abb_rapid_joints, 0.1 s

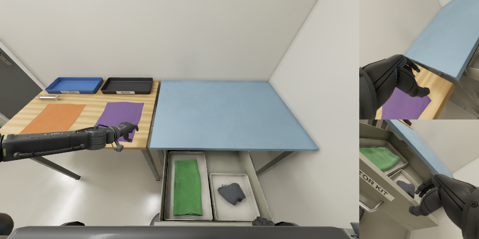R joints 13 80 -121 130 -68 -75 128, 117 -294 190, 17 0 -99, 98 5 17, 32, tips 12 12 104, 18 57 105, 4 56 105, -11 54 102, -23 62 92. L joints 87 67 -125 116 8 -25 80, 484 232 288, 19 -9 -98, -88 42 -21, 30, tips 12 -10 105, 13 -69 105, 6 -37 63, -8 -34 55, -18 -33 50. Torso joints 782. Base. Head 0 50. Camera 128 0 834, 64 0 -77, 0 -100 0
T_ROB_R: MoveAbsJ [13.0,80.0,-120.8,129.6,-68.1,-75.4,128.1], vmax, fine, tool0;
T_ROB_R: g_MoveTo 31.7;
T_ROB_R: Set_thumb [12.5,12.1,104.5];
T_ROB_R: Set_index [17.7,56.5,105.3];
T_ROB_R: Set_middle [3.7,56.2,105.1];
T_ROB_R: Set_ring [-10.5,54.5,102.1];
T_ROB_R: Set_little [-23.4,61.8,91.9];
T_ROB_L: MoveAbsJ [87.1,66.9,-124.7,116.2,8.3,-25.2,80.3], vmax, fine, tool0;
T_ROB_L: g_MoveTo 30.4;
T_ROB_L: Set_thumb [12.3,-9.8,104.5];
T_ROB_L: Set_index [12.6,-69.0,105.3];
T_ROB_L: Set_middle [5.6,-36.6,62.6];
T_ROB_L: Set_ring [-8.3,-34.0,55.1];
T_ROB_L: Set_little [-18.1,-32.7,49.8];
Set_torso [782.5];
Set_base [0.0,0.0,0.0];
Set_head [0.0,50.1];

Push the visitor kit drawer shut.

T_ROB_R: MoveAbsJ [-2.5,76.1,-110.3,125.0,-73.4,-81.4,131.1], vmax, fine, tool0;
T_ROB_R: g_MoveTo 16.3;
T_ROB_R: Set_thumb [12.5,23.1,104.5];
T_ROB_R: Set_index [17.7,51.5,105.3];
T_ROB_R: Set_middle [3.7,51.2,105.1];
T_ROB_R: Set_ring [-10.5,50.5,102.1];
T_ROB_R: Set_little [-23.4,51.8,91.9];
T_ROB_L: MoveAbsJ [87.2,66.9,-124.8,116.3,8.4,-25.2,80.2], vmax, fine, tool0;
T_ROB_L: g_MoveTo 30.3;
T_ROB_L: Set_thumb [12.3,-10.0,104.5];
T_ROB_L: Set_index [12.7,-69.4,105.1];
T_ROB_L: Set_middle [5.6,-36.6,62.7];
T_ROB_L: Set_ring [-8.3,-34.1,55.3];
T_ROB_L: Set_little [-17.7,-32.8,49.0];
Set_base [-0.2,0.0,0.0];
